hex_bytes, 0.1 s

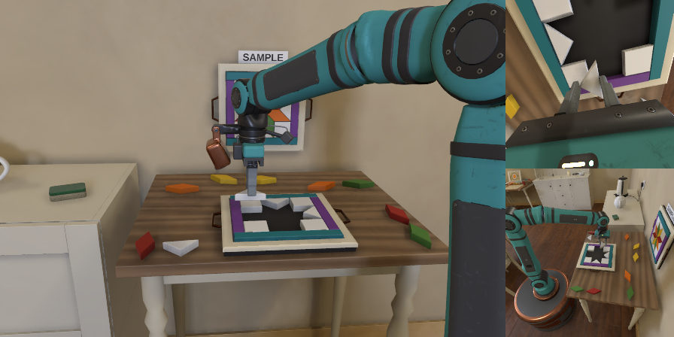R 1 339 874, -1 100 0, 9 0 -100, 37. Base. Camera 424, 0 31 95, 100 -1 0

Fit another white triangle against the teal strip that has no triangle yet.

8C09148298078097F1C23800800800
